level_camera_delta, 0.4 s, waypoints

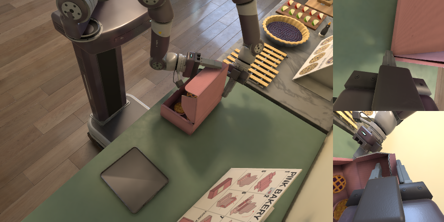R 237 676 689, 99 6 -12, 6 -100 -6, 44. L 307 816 690, -36 80 -47, -78 2 63, 0. Base. Camera 876, 6 81 58, 100 -7 0

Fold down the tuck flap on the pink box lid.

R485452515529503539505 L501501500500500500500 B500500500
